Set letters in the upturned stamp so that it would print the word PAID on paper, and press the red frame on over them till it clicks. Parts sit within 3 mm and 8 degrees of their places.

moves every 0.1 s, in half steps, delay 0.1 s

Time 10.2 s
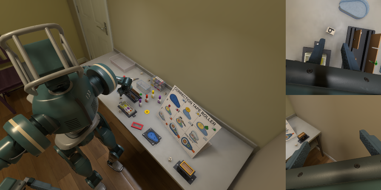C548 R444619255590540484492478403110e341649254 L457739471476591534581499559037e397679466

L476520514501520502500e462502451
L487516509501514502500e478502471
L492510506
L498504501500502500500
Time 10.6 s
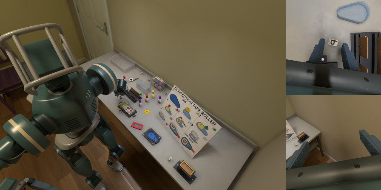C548 R444619255590540484492479403110e341649254 L451744475480590539589500545037e388680454

hold
hold
L502512506e501516487
L502524511e500528476
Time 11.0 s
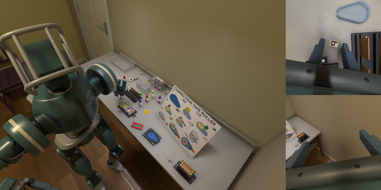C548 R444619255590540484492478403110e341649254 L451745475481590539590500544037e388680454

L500528507e500528471
L501526504502502499500e500522476
L501520502e500520478
L502514499e502516482
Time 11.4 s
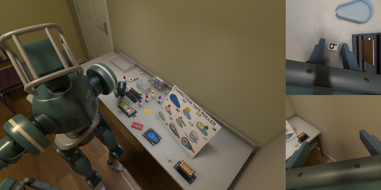C548 R444619255590540484492478403110e341649254 L451750477481590540590500543037e388685449

L500508500e502508489
Le501502497
hold
hold
L500498500500500500478
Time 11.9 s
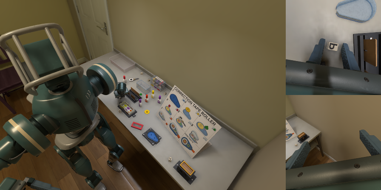C548 R444619255590540484492478403110e341649254 L451752477481590540590500543037e388687446

hold
hold
hold
hold
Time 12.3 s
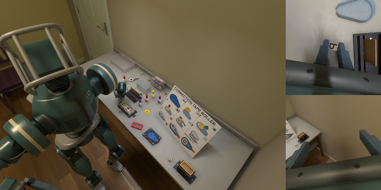C548 R444619255590540484492478403110e341649254 L451752477481590540590500543020e388687446

hold
L500500500500500500492
hold
hold
L500500500500500500504
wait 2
L508486497e503512491
L518470490498504501500e510522486
L531464481497514507500e521522505
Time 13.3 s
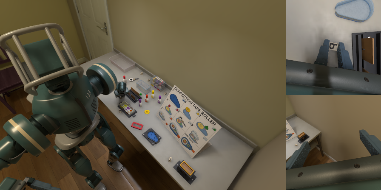C548 R444619255590540484492478403110e341649254 L452750476482590540590500543019e388688446

L544464472497524509500
L557466463497530509500
L564470456495532511500
L565472450495534511500
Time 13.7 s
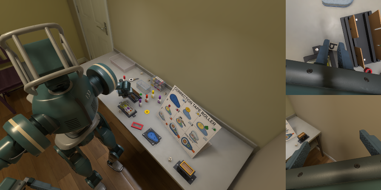C548 R444619255590540484492478403110e341649254 L463742469483590541597506525019e395693450

L564476449495534511500e581520558
L557480452494530509500e593480596
L547484456493526507500e602452610
L540488453493526507500e608450591
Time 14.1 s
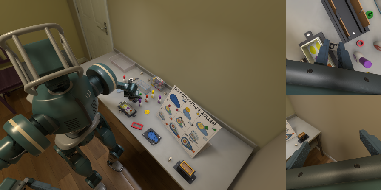C548 R444619255590540484492479403110e341649254 L476737459487590542599514501019e413695466

L545488442493530507500e624460568
L551486433490532507500e634466547
L552486428490534507500e641466529
L548486426489534505500e644458515
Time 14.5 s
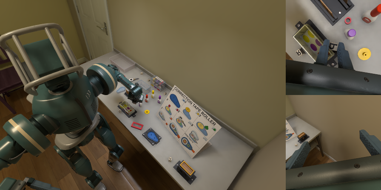C548 R444619255590540484492478403110e341649254 L485734447491591540596518480019e440686482

L546488422488534503500e646446502
L543488422488534503500e642436488
L541488426488532503500e627434476
L539490432488528503500
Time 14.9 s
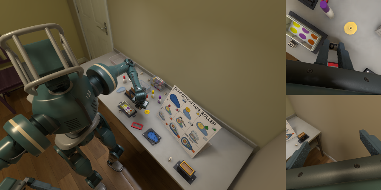C548 R444619255590540484492478403110e341649254 L496731429499594534585519451019e472674483

L540490431489528502500
L540488424488530501500e540544453
L542484420488534501500e545534450
L547482420488536501500e551518451
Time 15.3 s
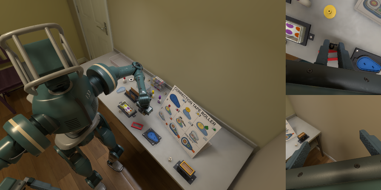C548 R444619255590540484492478403110e341649254 L505728414504596527572516432019e487675474

L548480421487534499500e551506451
L551480422488534496500e549498452
L550478424488534496500e544498451
L550476424489536498500e540496453
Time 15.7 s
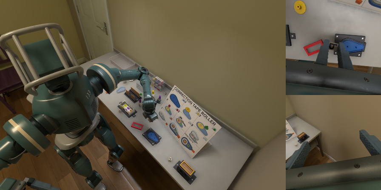C548 R444619255590540484492478403110e341649254 L516724397511598517551509415019e498677463

L551476426489536495500e533502453
L552476428489534495500e527508450
L552476428489534495500
L552478428491534494500
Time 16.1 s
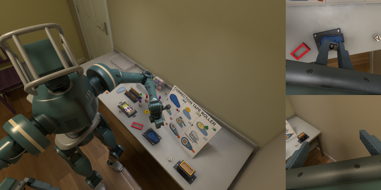C548 R444619255590540484492478403110e341649254 L527718381516598506526502404019e506678452

L554480427490536492500
L554482427492536491500
L552484428492534491500
L552488428492534491500
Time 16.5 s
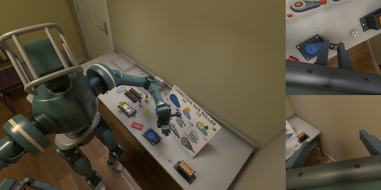C548 R444619255590540484492478403110e341649254 L539714365522597495500495400019e511679440

L552494428493536490500
L551498426493536490500
L548506426493534490500
L548512426495534489500
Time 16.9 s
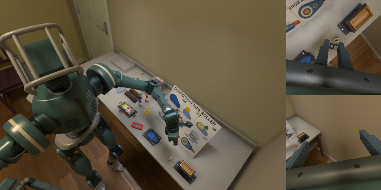C548 R444619255590540484492478403110e341649254 L550713349525595484473491404019e515678429

L547518427497534488500
L544524429497534488500
L540532431497534488500
L539536432498534487500
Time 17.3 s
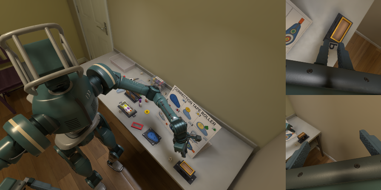C548 R444619255590540484492478403110e341649254 L561717333528593475448493415019e516678416

L533540439499532488500
L525538449500528490500
L517534464499522491500
L510526479500514493500
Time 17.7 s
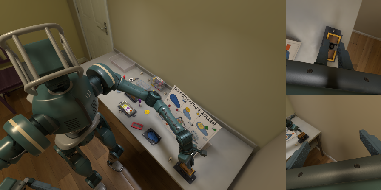C548 R444619255590540484492478403110e341649254 L567725320529591469430498429019e515678404

L506518491501508497500
hold
hold
hold
